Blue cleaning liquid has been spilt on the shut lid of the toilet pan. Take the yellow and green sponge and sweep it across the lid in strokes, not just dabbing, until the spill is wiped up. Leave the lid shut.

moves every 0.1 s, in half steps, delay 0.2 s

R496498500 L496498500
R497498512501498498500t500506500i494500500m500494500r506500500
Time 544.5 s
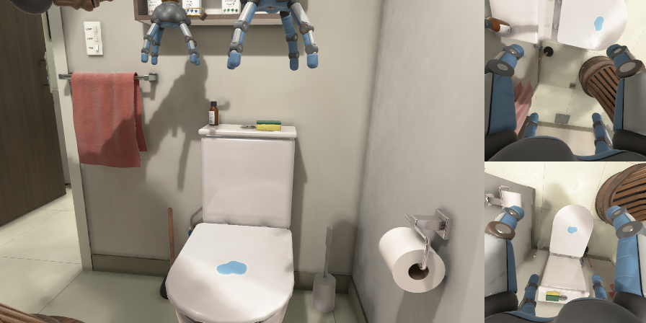C515 R514495433500600500424500565195t500390679i609500679m500609679r391500679e471431337 L438488535500600500576500435195t500610679i610500679m500390679r390500679e354449480

R499500530503496499500t500512500i489500500m500489500r511500500
R499504557504490497500t500511500i489500500m500489500r511500500 L498500499
R498506581506486496500t500508500i489500500m500489500r511500500
R499506598507484495500t500506500i489500500m500489500r511500500
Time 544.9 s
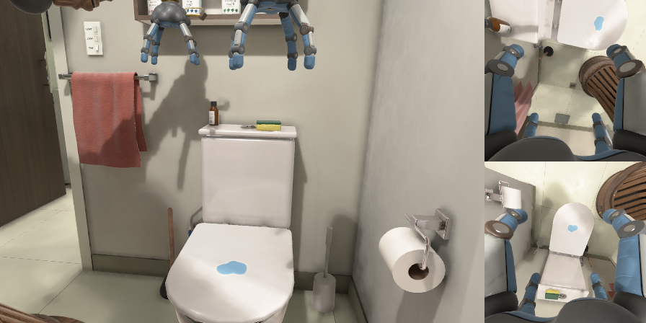C515 R514496442501600502420499561176t500402679i598500679m500598679r402500679e473431342 L438489535500600500576500435195t500610679i610500679m500390679r390500679e355449480

R499506604508484493500t500505500i489500500m500489500r511500500
R498506606508482493500t500506500i489500500m500489500r511500500
R499506606510482494500t500507500i489500500m500489500r511500500
R499506606510482494500t500508500i489500500m500489500r511500500
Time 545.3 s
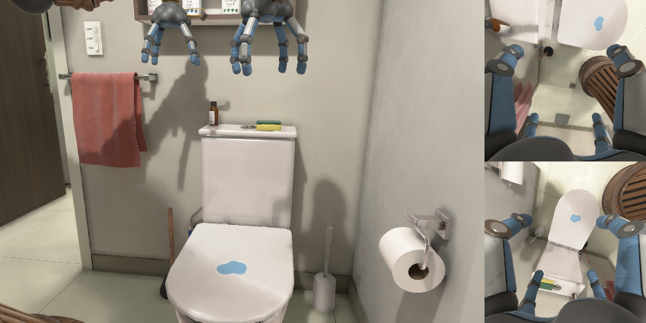C515 R515498465504600507413500550154t500410679i584500679m500584679r416500679e479429358 L438489536500600500576500435195t500610679i610500679m500390679r390500679e355449480

R499506606510482494500t500508500i489500500m500489500r511500500
R499506606510484494500t500509500i490500500m500490500r510500500
R499508606510484494500t500509500i496500500m500496500r504500500
R499506606511482492500t500509500i496500500m500496500r504500500e514476585
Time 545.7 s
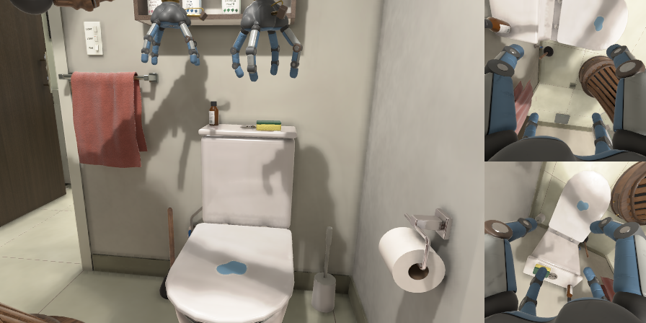C515 R515499486505599513408500539133t500420679i572500679m500572679r428500679e484426376 L438489535500600500576500435195t500610679i610500679m500390679r390500679e354449480

R502506606511482492500t500509500e512472586
R502506606510482494500t500505499i486500498m500486498r514500498
R499506606512484494500t500501500i499500500m500499500r501500500
R499504606512484494500t500501500
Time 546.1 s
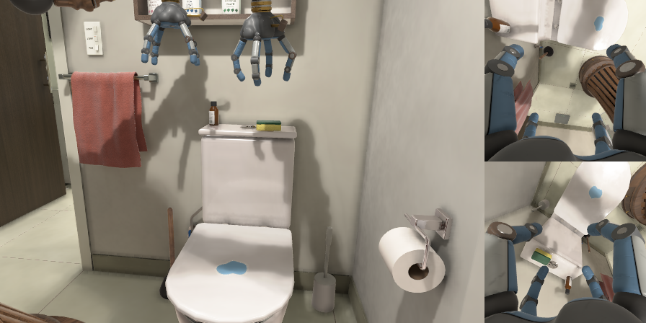C515 R516502513507598520403501525113t500431679i563500678m500563678r437500678e486420395 L438489535500600500576500435195t500610679i610500679m500390679r390500679e354449480

R500504605510482494500
R501506603509482491500i503500500m500503500r497500500
R501506603511484492500
R500504587510486494500
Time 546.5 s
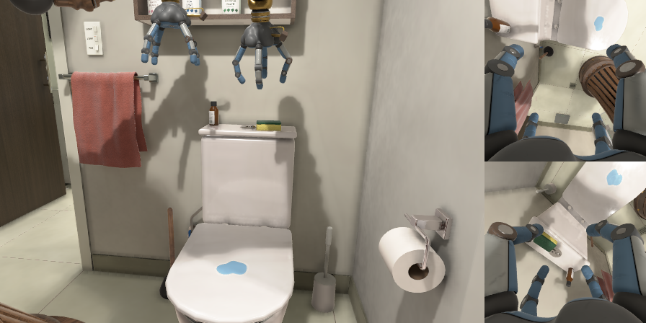C515 R516504534507596526401503513117t500431679i568500679m500568679r432500679e482414416 L438489535500600500576500435195t500610679i610500679m500390679r390500679e354449480

R501500563507490495500
R500498536504494495500
R498496513
R498496499
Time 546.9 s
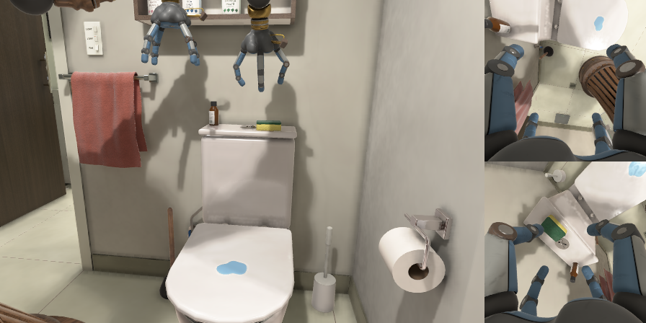C515 R516505549507595531400506505118t500431679i569500679m500569679r431500679e476409432 L438489536500600500576500435195t500610679i610500679m500390679r390500679e354449480

hold
hold
hold
hold
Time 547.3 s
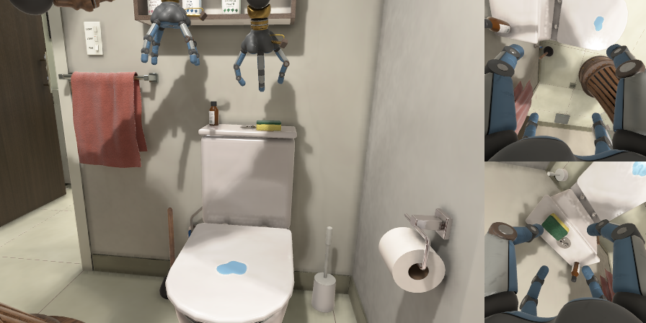C515 R517505549508595531400506505118t500431679i569500679m500569679r431500679e476409432 L438489535500600500576500435195t500610679i610500679m500390679r390500679e354449480

R495496497
R494494495
hold
hold
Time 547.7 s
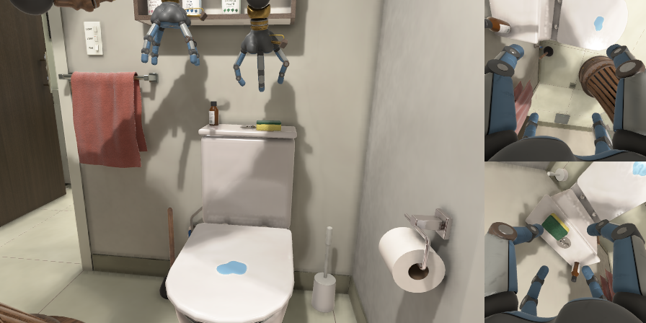C515 R516505549508595531400506505118t500431679i569500679m500569679r431500679e476409431 L438489536500600500576500435195t500610679i610500679m500390679r390500679e354449480

hold
R496498500
R496508500e494500517 L496508500e505506504
R496524498e495518515 L496526500e505524504
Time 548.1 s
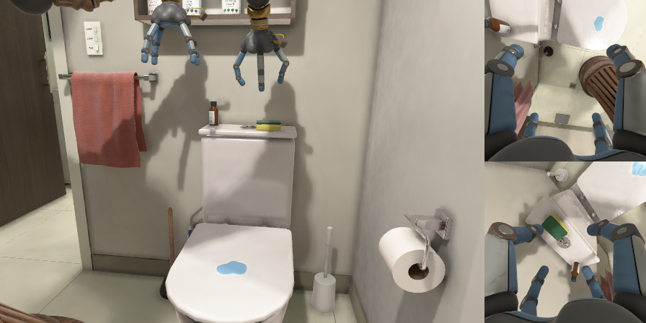C515 R516505549508595531400506505118t500431679i569500679m500569679r431500679e476409431 L438489535500600500576500435195t500610679i610500679m500390679r390500679e354449480

R497540496e493534514 L498542499e505536504
R497548496e489540517 L498550499e505540504
R496548498e487540518 L498548499e503540504
R496542498e490538515 L496542498e505538504
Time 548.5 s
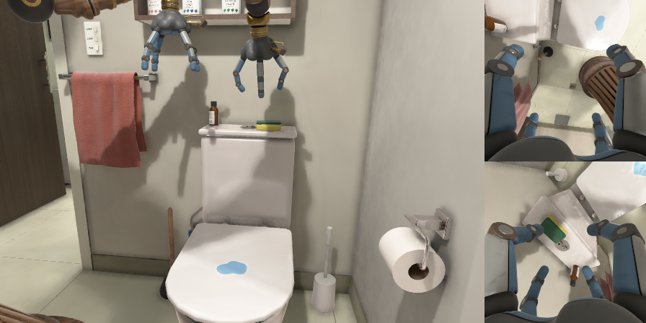C515 R516515549508595531400506505118t500431679i569500679m500569679r431500679e476416432 L438499536500600500576500435195t500610679i610500679m500390679r390500679e354457480

R496534498e494536513 L496536498e507536503
R497522496e499534506 L496526498e508536506
R497510496 Le508518506
R497500496
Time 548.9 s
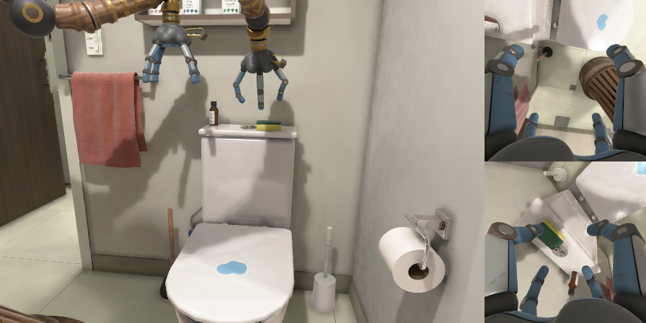C515 R516522549508595531400506505118t500431679i569500679m500569679r431500679e476426432 L438506535500600500576500435195t500610679i610500679m500390679r390500679e354466480

L498498499
hold
hold
hold
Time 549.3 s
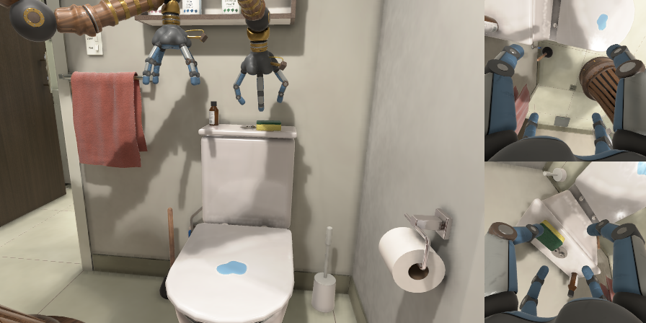C515 R516522549508595531400506505118t500431679i569500679m500569679r431500679e476426431 L438506535500600500576500435195t500610679i610500679m500390679r390500679e354467480

R496496498
L497502501
Re497500512 L498504499e505504504
L496508498e505508504
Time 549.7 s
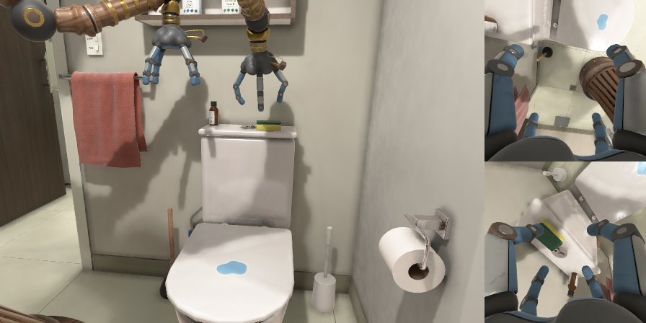C515 R516522549508595531400506505118t500431679i569500679m500569679r431500679e476426432 L438506536500600500576500435195t500610679i610500679m500390679r390500679e354467480

L496510498e505508504
Re498506508 L497510501e506508505
Re500508509 L498514499e506512505
Re501510507 L498516499e505514504
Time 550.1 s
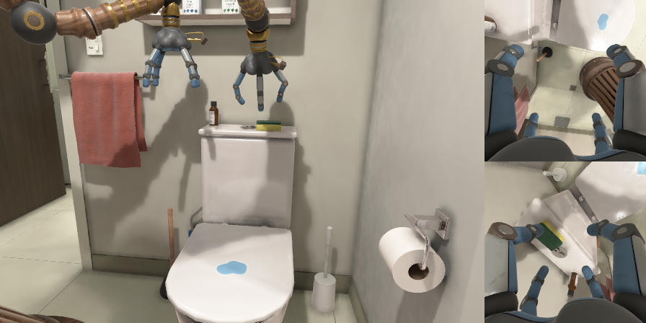C515 R516522549508595531400506505118t500431679i569500679m500569679r431500679e478428430 L438509536500600500576500435195t500610679i610500679m500390679r390500679e354469480

Re501510507 L496518498e505516503
Re502512505 L496520498e505518503
Re504514506 L498522499e505520504
Re504516506 L497524501e506522505
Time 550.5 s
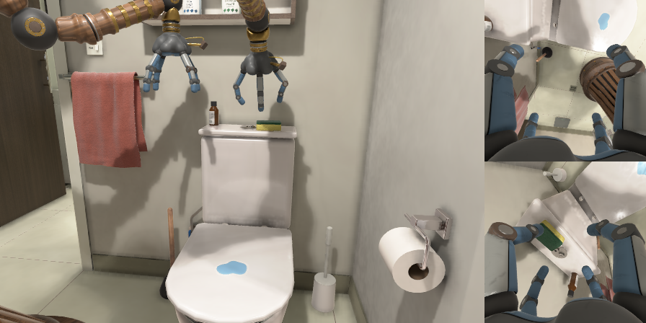C515 R516522549508595531400506505118t500431679i569500679m500569679r431500679e479432429 L438513535500600500576500435195t500610679i610500679m500390679r390500679e354474480

Re504516506 L497526501e505524504
R498496499e505518504 L498528499e505526504
Re506520505 L496530498e505530504
Re506520505 L496532498e505532504
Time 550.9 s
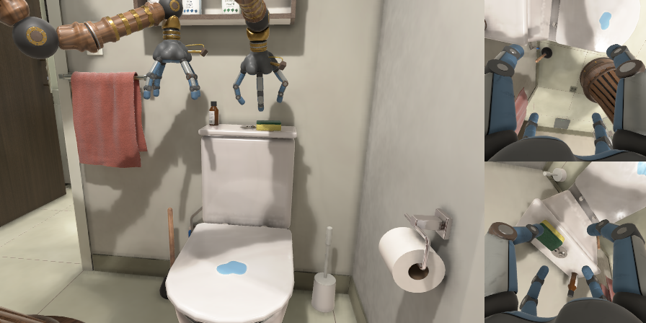C515 R516522549508595531400507505118t500431679i569500679m500569679r431500679e482436427 L438520536500600500576500435195t500610679i610500679m500390679r390500679e354480480

Re506522505 L498534499e505532504
Re506522505 L498534499e505532503
Re506522505 L497536501e505534503
Re506524505 L498538499e505536504
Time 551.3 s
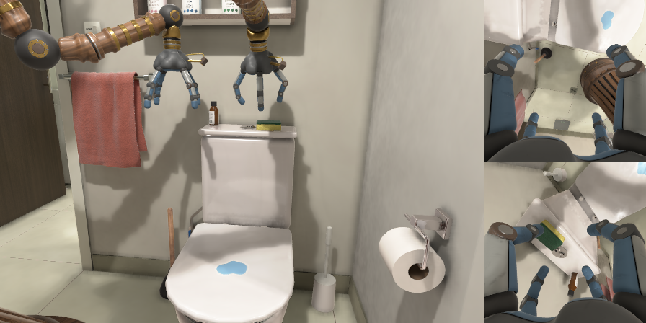C515 R516522549508595531400507505118t500431679i569500679m500569679r431500679e484442426 L438527535500600500576500435195t500610679i610500679m500390679r390500679e354488480

Re506524505 L496538498e505538504
Re506524505 L496540500e505538504
Re506524505 L497542501e505538504
Re505524507 L498542499e505538504
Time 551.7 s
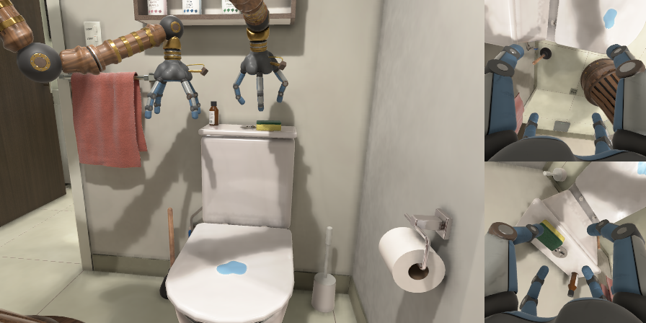C515 R516522549508595531400507505118t500431679i569500679m500569679r431500679e487448425 L438538536500600500576500435195t500610679i610500679m500390679r390500679e354497480

Re505524507 L498542499e504538502
Re505522507 L496544498e504538502
Re505522507 L496544498e503538504
Re505522509 L498544499e503538504
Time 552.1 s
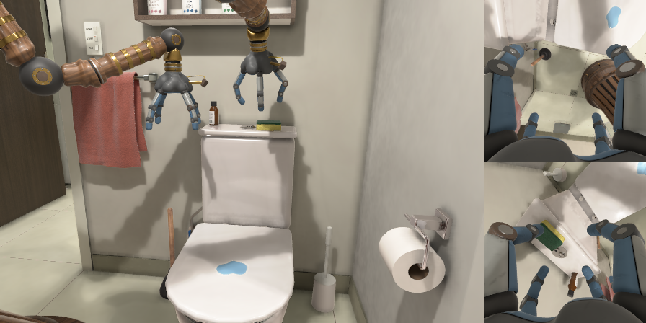C515 R516522549508595531400506505118t500431679i569500679m500569679r431500679e489454424 L438546535500600500576500435195t500610679i610500679m500390679r390500679e354506480

Re505522509 L497546501e503538504
Re505522509 L498542499e504538502
Re505522509 L496538498e505538503
Re505522509 L496538498e505538504
